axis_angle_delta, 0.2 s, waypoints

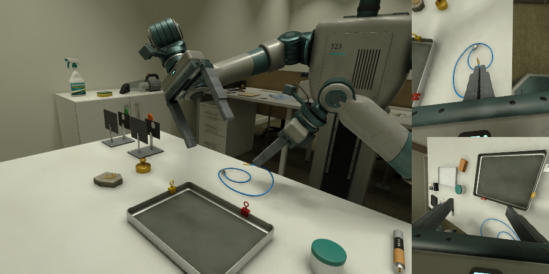R 695 -150 188, 10 64 -76, -4 -77 -64, 128. L 511 -107 67, 8 -61 -79, -98 -18 4, 2. Camera 1100 186 348, -73 -61 -32, -65 76 3

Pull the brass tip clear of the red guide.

right position: 0.0 0.0 0.0
left position: 1.6 1.2 -0.1; rotation: 0.01 0.03 1.00 11.0; gripper: 0.0
